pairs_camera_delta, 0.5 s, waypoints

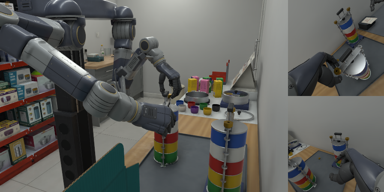R 55 86 711, 22 47 86, 97 -5 -22, 24, tips 15 19 125, 15 74 125, 6 43 74, -10 40 66, -21 39 59. L 109 -7 1023, 0 95 31, -84 -17 51, 30, tips 15 -24 125, 24 -69 125, 6 -69 125, -10 -41 64, -22 -39 58. Base. Camera 575, -2 -96 -29

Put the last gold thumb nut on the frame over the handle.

R: position x=+0 y=+0 z=+0 grip=-1 thumb thumb_x=+0 thumb_y=+0 thumb_z=+0 index index_x=+0 index_y=-1 index_z=+0 middle middle_x=+0 middle_y=+0 middle_z=+0 ring ring_x=+0 ring_y=+0 ring_z=+0 little little_x=+0 little_y=+0 little_z=-1 | L: position x=+17 y=-29 z=-4 rotation rx=+0.2 ry=+1.2 rz=+0.8 grip=+10 thumb thumb_x=+0 thumb_y=+5 thumb_z=+0 index index_x=+0 index_y=-4 index_z=+0 middle middle_x=+0 middle_y=-6 middle_z=+0 ring ring_x=+0 ring_y=+1 ring_z=+2 little little_x=+1 little_y=+0 little_z=+2 | base forward=+0 left=+0 turn_left=+0.0
